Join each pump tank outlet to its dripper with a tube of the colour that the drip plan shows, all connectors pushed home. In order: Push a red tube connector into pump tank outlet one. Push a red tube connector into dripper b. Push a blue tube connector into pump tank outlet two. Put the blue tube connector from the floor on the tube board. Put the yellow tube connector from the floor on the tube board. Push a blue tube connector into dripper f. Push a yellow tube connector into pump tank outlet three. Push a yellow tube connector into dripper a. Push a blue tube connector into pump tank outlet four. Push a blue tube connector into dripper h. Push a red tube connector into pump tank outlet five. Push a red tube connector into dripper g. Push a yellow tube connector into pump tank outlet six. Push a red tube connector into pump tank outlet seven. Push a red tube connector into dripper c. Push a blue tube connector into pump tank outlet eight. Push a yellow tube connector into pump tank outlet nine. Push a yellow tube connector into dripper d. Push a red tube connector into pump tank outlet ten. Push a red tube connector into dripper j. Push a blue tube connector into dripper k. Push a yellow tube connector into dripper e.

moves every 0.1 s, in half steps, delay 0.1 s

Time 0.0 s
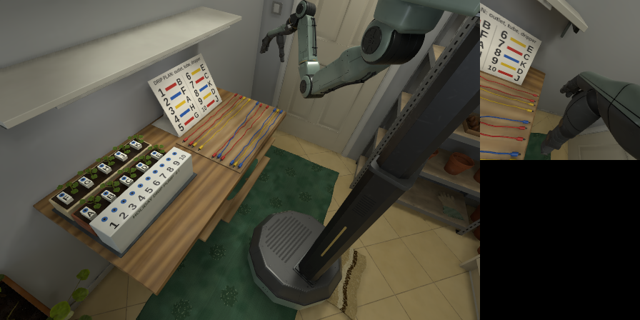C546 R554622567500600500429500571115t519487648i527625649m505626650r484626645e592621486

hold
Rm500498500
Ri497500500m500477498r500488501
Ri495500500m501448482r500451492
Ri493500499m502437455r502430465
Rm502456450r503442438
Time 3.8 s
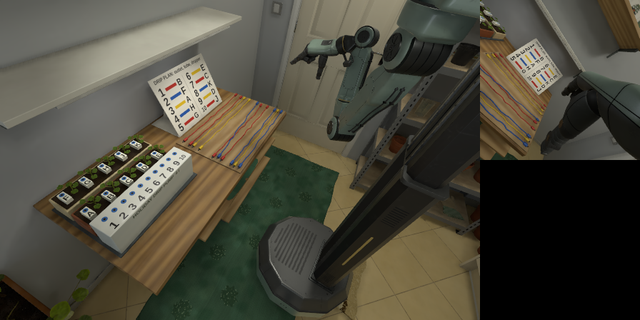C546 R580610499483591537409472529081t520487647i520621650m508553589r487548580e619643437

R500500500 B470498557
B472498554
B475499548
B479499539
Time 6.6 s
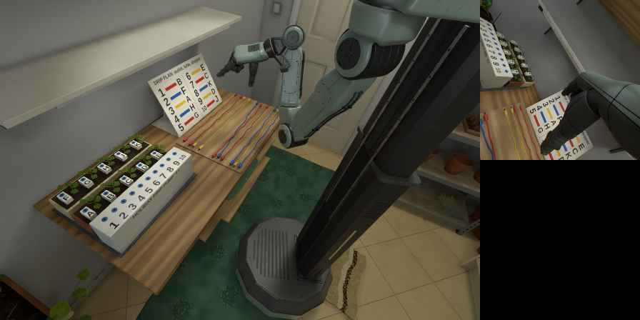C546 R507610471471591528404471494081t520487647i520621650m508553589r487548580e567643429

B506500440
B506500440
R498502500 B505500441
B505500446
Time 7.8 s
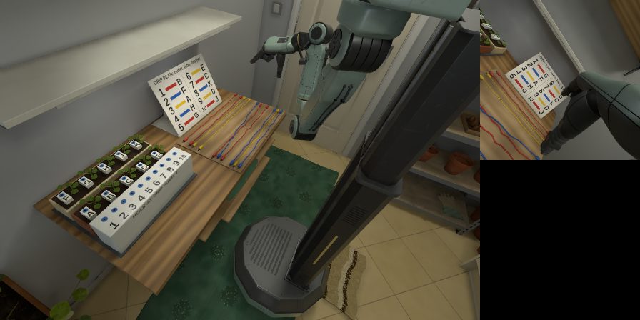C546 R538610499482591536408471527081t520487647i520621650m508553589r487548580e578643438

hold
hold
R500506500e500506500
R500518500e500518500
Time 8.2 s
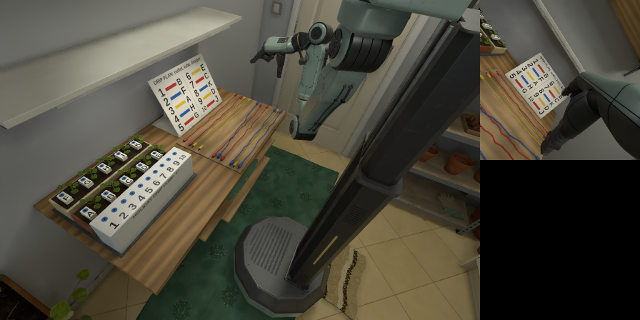C546 R537611499482591536408471527081t520487647i520621650m508553589r487548580e578643438

R500532500e500532500
R500542500e499542496
R500552500e499546488
R500546500e500544492
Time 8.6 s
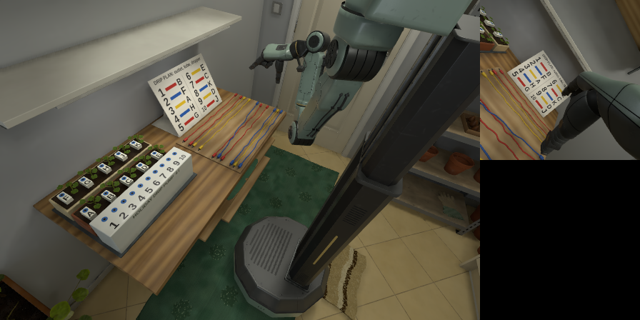C546 R538620499482591536408471527081t520487647i520621650m508553589r487548580e578652437

R500540498e500540500
R500540500e500540500
R500540500e500540500
R500538500e500540502
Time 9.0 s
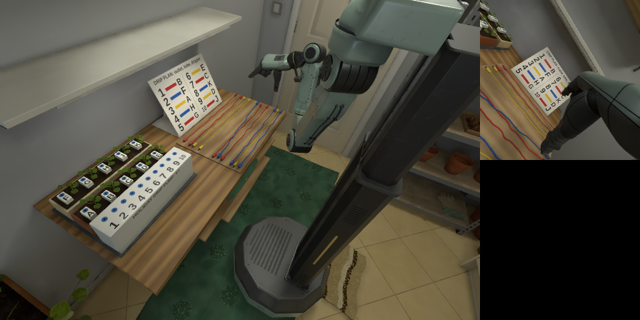C546 R538630499482591536408471527081t520487647i520621650m508553589r487548580e578661436

R500536500e501538504
R500538500e500540502
R500540500e500540500
R500540500e500540500
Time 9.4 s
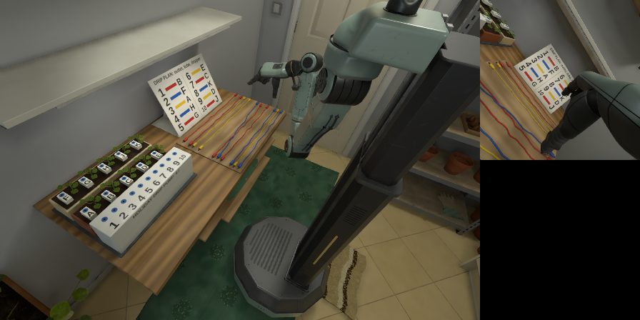C546 R538638499482591537408471527081t520487647i520621650m508553589r487548580e578670437

R500536500e499538504
R500526500e499534515
R500512500e501520512
hold
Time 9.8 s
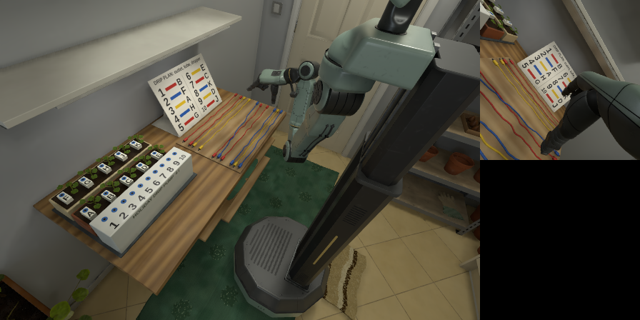C546 R537644499482591537408471527081t520487647i520621650m508553589r487548580e578677439

hold
R500502498
hold
Rt500501500i499500500
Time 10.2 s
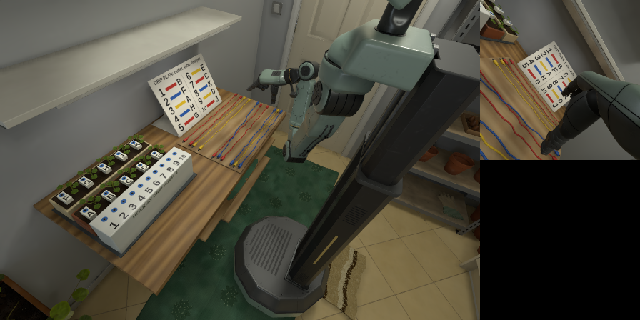C546 R537644499482591537408471527081t520487647i520621650m508553589r487548580e578677438

R502506510502502498500t500504501i500497500
R506514521504502497500t500507501i500496500
R510516527504504497500t500508501i500496500
R510516529503504495500t500506500i500496500
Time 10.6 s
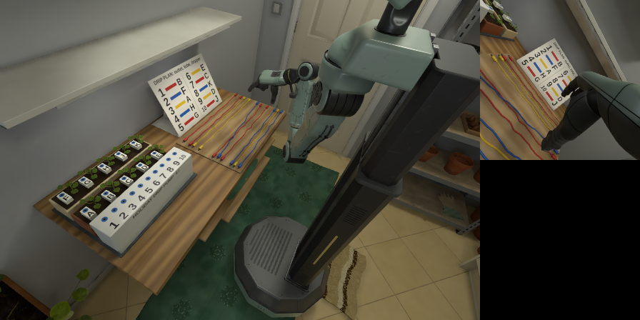C546 R539646503484591538408472528071t520494649i519616650m508553589r487548580e578677438

R510518529505504495500t500505500i500495500
R508518529505504495500t500505500i500496500
R508518527505504495500t500505500i500496500
R510516527505506495500t500505500i500496500
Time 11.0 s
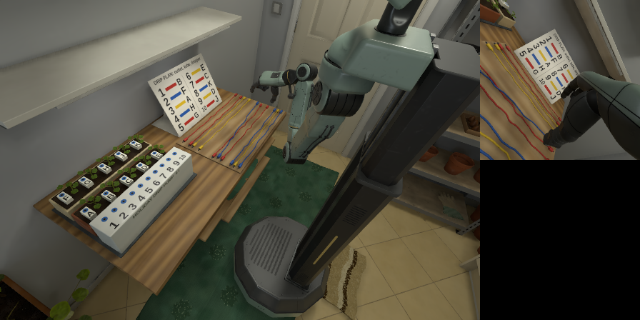C546 R541650510489590541408475530062t520501649i519610650m508553589r487548580e577678437

R510518527503506495500t500505500i500496500
R508516527505504495500t500505500i500496500
R508516529505504495500t500505500i500496500
R510518529505504495500t500505500i500496500
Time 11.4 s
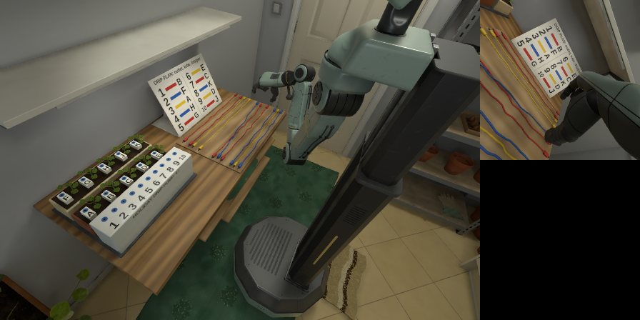C546 R543654516494589544408478533053t520507649i520605650m508553589r487548580e577678436

R510518529505504495500t500505500i500496500
R508516527505504495500t500504500i500495500
R508516527505504497500t500504500i500495500
R510516529504504497500t500504500i500495500
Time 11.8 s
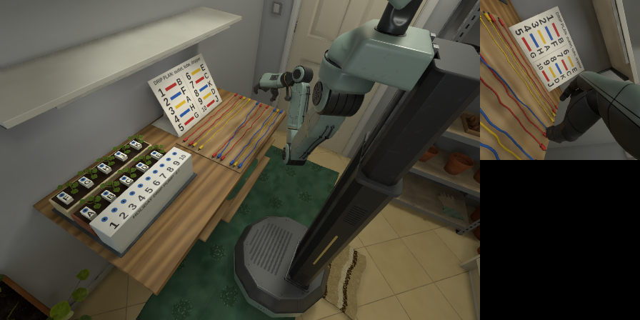C546 R546658523498588547408480535045t520512649i520599650m508553589r487548580e577678435

R510518529503504495500t500504500i500495500
R508516529505504495500t500504500i500495500
R508516527505504495500t500504500i500495500
R508516527505504495500t500504500i500495500
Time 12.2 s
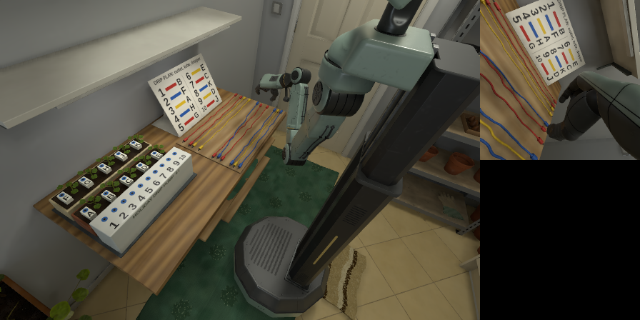C546 R548662529503587550409482537037t520517649i520593650m508553589r487548580e577678435

R510518529505504495500t500504500i500495500
R510516529505504495500t500504500i500495500
R510516529505506495500t500504500i500495500
R508516527505504495500t500504500i500495500
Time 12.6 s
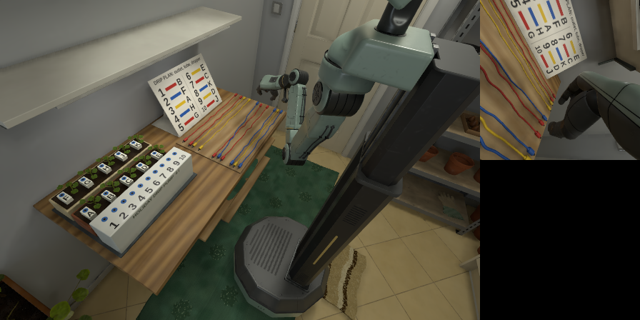C546 R550665536508585552410484540029t520522649i520587650m508553589r487548580e577678435

R508518527505504495500t500504500i500495500
R510516529505504497500t500504500i500494500
R510518529504504497500t500504500i501494500
R510518527503504495500t500504500i501494500
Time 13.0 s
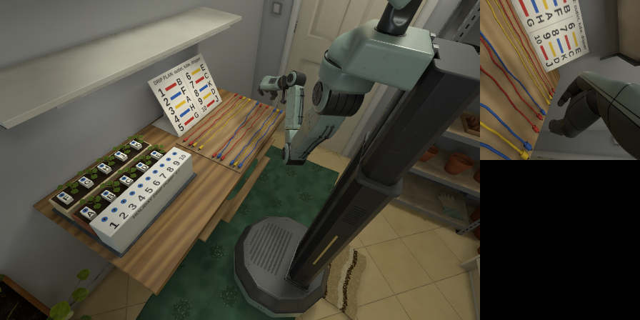C546 R553669542512583554410486542021t520527649i520580650m508553589r487548580e577678436

R508516527505504495500t500504500i501494500
R508516527505504495500t499505500i500494500
R510518529505504495500t499505500i500494500
R510518529505504495500t500505500i501494500
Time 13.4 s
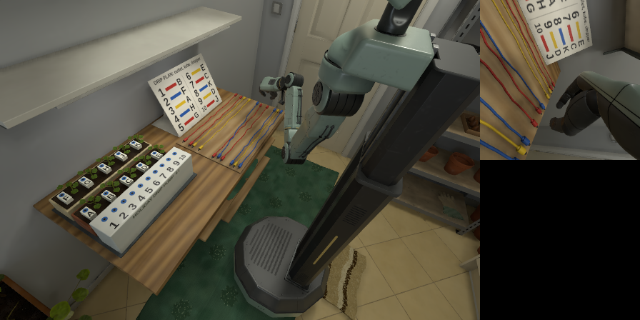C546 R555673549517581556411488544011t519532649i521573650m508553589r487548580e576677437

R510518529505506495500t500505500i500495500
R508516527505504495500t500505500i500497500
R506510517504502497500t500505500i500498500
R501504506t500505500
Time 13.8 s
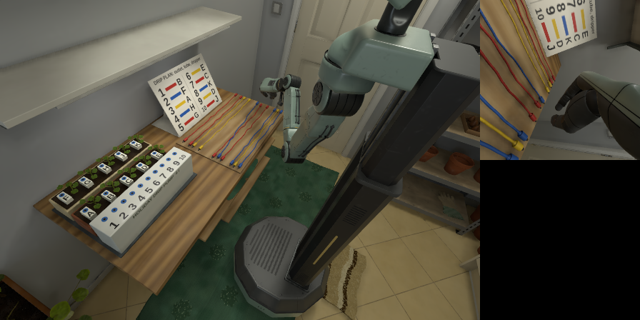C546 R557676554521578558412490546003t519538649i522568651m508553589r487548580e576677438

R500500500t500505500
Rt500503500
Rt500501500
R500500500t500502500
hold
Rt500502500
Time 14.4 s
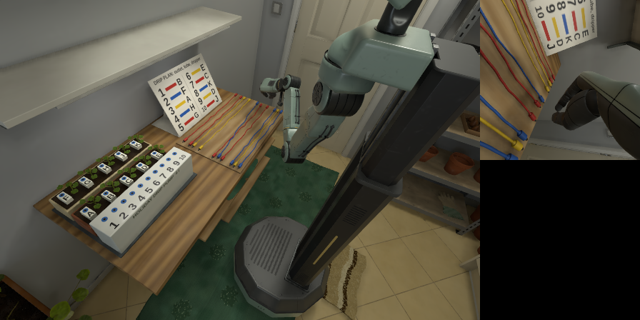C546 R557676554521578558412489546000t520544649i522568651m508553589r487548580e576677437

hold
hold
R500534500500502500500
R498568498
R497578496500502500500
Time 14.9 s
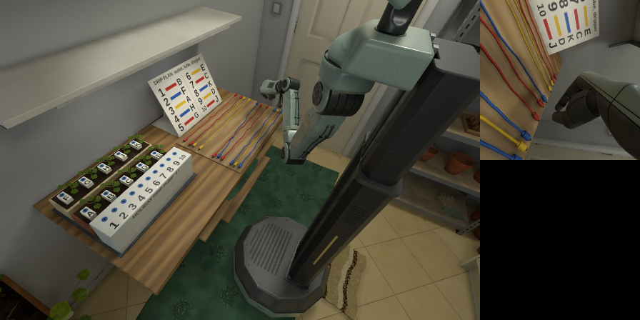C546 R557684554522579558412490547000t520545649i522568651m508553589r487548580e576678434

R498570498
R498556498
R500538502
R509518514498500500500
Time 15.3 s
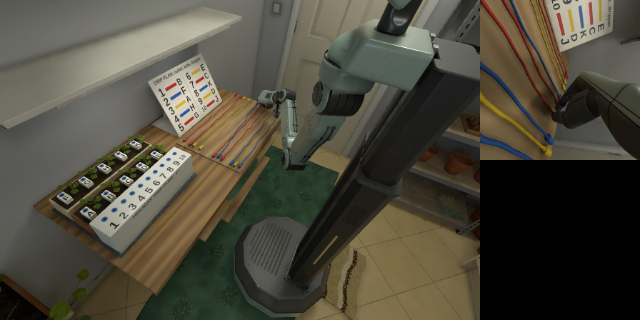C546 R557696554522578558413489548000t520545649i522568651m508553589r487548580e576680429

R518504529496498501500
R522498538495498503500
R523498542495498503500
R523500542495498503500
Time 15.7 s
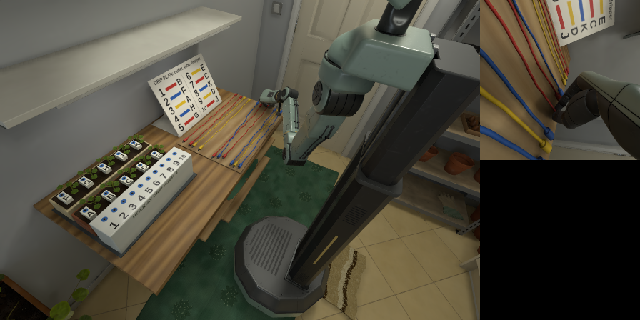C546 R561697562520581555412490547000t520545649i522568651m508553589r487548580e578677438

R523500540495498503500
R520500537
R519502533t500499500i500501500
R510502520t500495500i500505500
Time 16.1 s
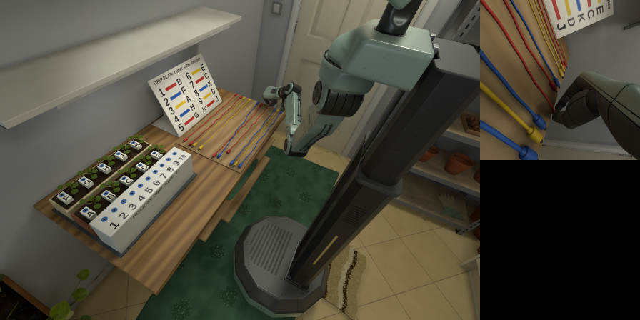C546 R566697570519583553412490546000t519545649i522568651m508553589r487548580e580673447

Rt500492500i499508500
Rt500490500i499510500
Rt500492500i499508500
hold
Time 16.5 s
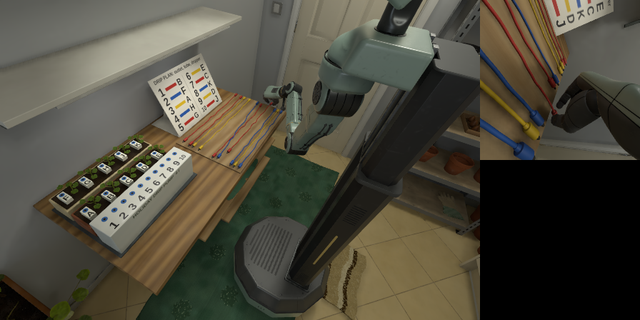C546 R566697571519582554412490546011t519535649i521578650m508553589r487548580e580673447

hold
hold
R500498500
R503494504
R504490507
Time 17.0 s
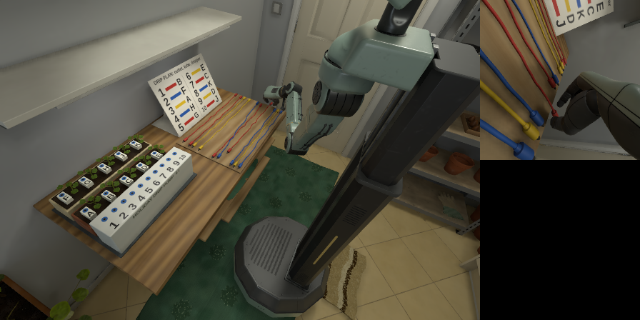C546 R566697571519582554412490546014t519533649i521579650m508553589r487548580e580672447

R503492505
hold
hold
R498506498508502490500
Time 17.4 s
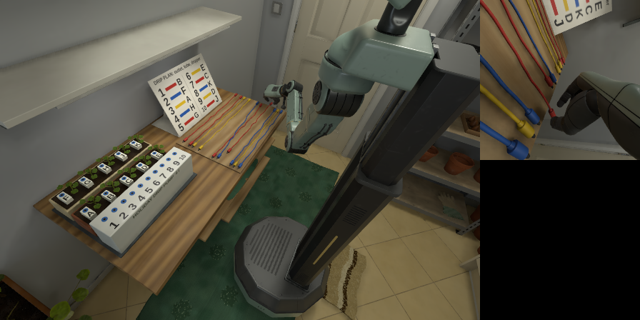C546 R567696572519582554412490546014t519533649i521580650m508553589r487548580e580672448

R496512499519504482500
R495514497522504479500
R498514498522504477500
R498514498522504477500
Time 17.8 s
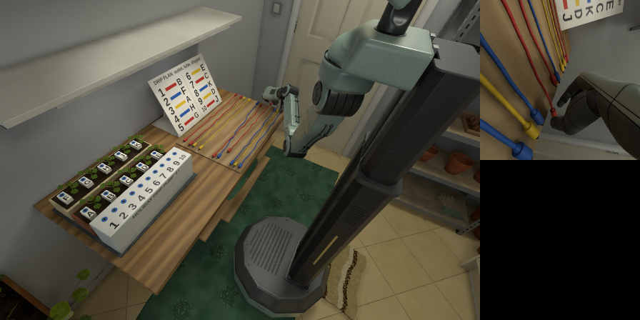C546 R567698572530572563412495548014t519533649i521580650m508553589r487548580e577676441

R498512500522504479500
R498508498514502487500
hold
R500500500
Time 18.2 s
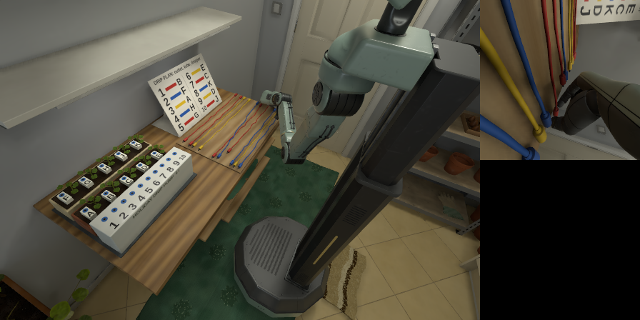C546 R567700573540559570413500549014t519533649i521580650m508553589r487548580e576678436

hold
Rt500501500i500498500
R500504500t500502500
R500510498i500497500
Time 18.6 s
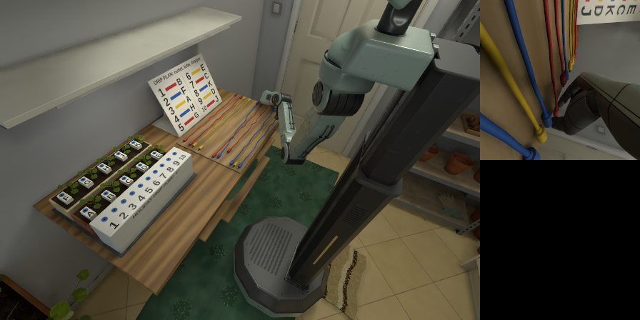C546 R567700573540559570413500549013t519533649i521579650m508553589r487548580e576678436

Rt500505500i500495500
Rt500505500i500494500
R500500500t500505500i501493500
Rt500505500i501493500
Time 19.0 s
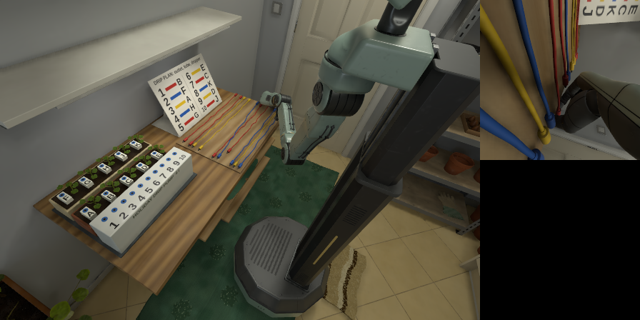C546 R567701573540559570413500549005t520538649i521573651m508553589r487548580e576678436

Rt500505500i501493500
Rt500501499i500497499
Rt501505498i501493497m500500498r500500498
Rt501507498i501492497m500500496r500500496
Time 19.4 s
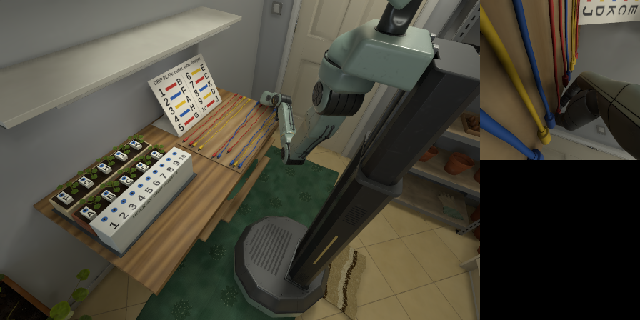C546 R567701573540559570413500549002t519539649i521569651m508553589r487548580e576678436

Rt501508498
Rt501506499i501496499m500500496r500500496
Rt501505499m500500496r500500497
Rr500501497
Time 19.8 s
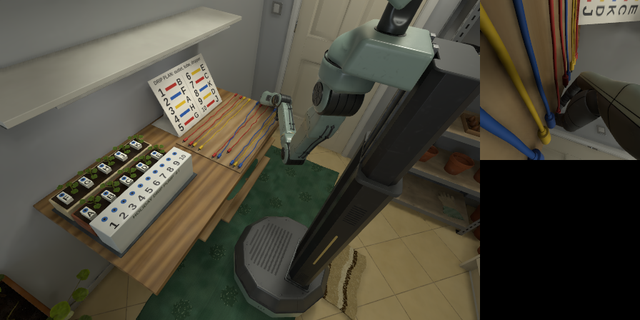C546 R567701573540559570413500549002t520540649i522569651m508553584r487549575e576678436

R500496500t500506498i500494498m500500498
R500474500495500505500t501507498i501493498m500500498r500501498
R498446498489502508500m500500497r500501498
R494422489482504514500t501508498i501492498r500501498
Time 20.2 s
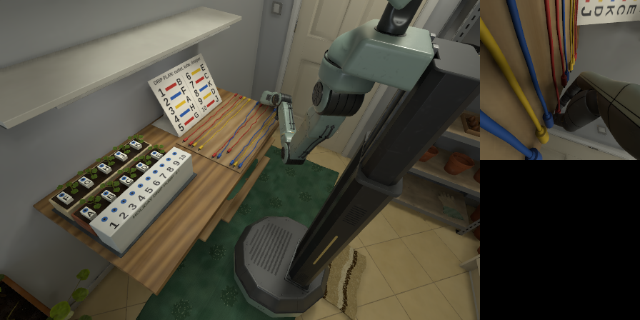C546 R566697572538562568413499549001t520540649i522569651m508553581r487550572e576677438

R490412480475506519500t501509497i501491497m500501497r500501498
R487406476472506522500t501511497i502490496m500501497r500501498
R486406474470508523500t501512497i502488496r500501498
R486406472470508523500t501513496i502487496m500500498
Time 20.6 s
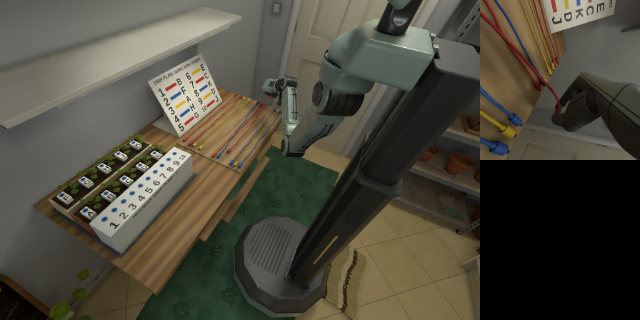C546 R564678567531578554415496553001t520541648i522568650m508554577r486551569e576671449

R486406470470506523500t502515496i502486495r500500499
R483404467470506523500t502514496
R480404465470508523500r500500499
R478406462470508523500
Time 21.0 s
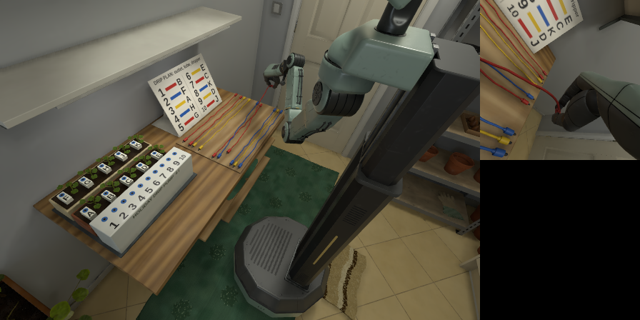C546 R559658559518592535419494559001t519541649i522568650m508554576r486551568e577662464

R477408458472506522500
R476412454479506527500
R478418454488506531500
R478424454493504534500
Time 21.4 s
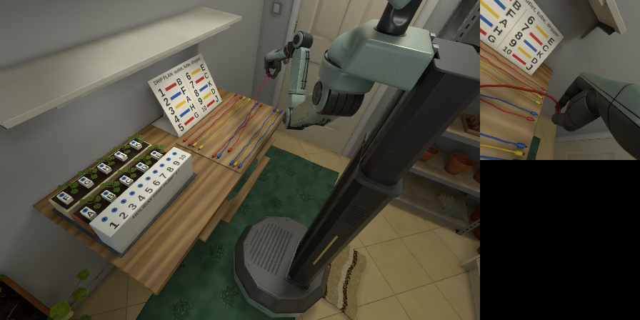C546 R553639549501598518424489564001t519541649i522568650m508554576r486551567e579654472

R478430454493502536500
R478432456491500537500
R478432456487498537500
R476432454483498536500
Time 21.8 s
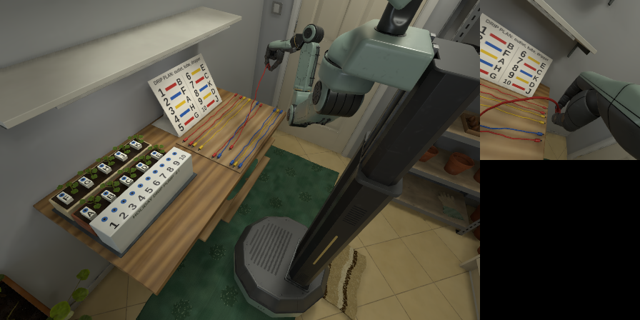C546 R547623539476596514430473566001t519541649i522568650m508554576r486551567e584652474

R474430454481496535500
R474428454478494531500
R474428452476494530500
R471424451473494528500
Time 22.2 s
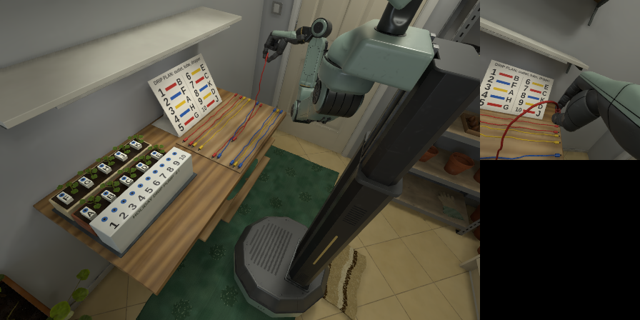C546 R541607528453588499435466569001t519541649i522568650m508554576r486551567e587647478

R471422449470494525500
R469422449470494523500
R470428453471494518500
R481454469480496512500t504514496
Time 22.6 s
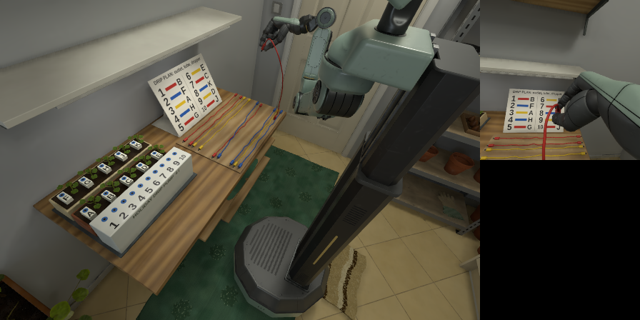C546 R534590516439576479438470573001t519541649i522568650m508554576r486551567e587639484

hold
Rt504512496i502489496
R500500502500498500500t503508498i501493498
Rt502507498i500495498
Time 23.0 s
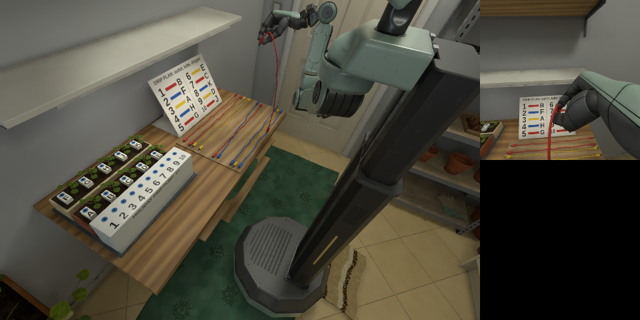C546 R532586513436573474439472574001t520541649i522568650m508554576r486551567e587638485

Rm500500501r500500501
Ri501494498
B495500500
B483500499
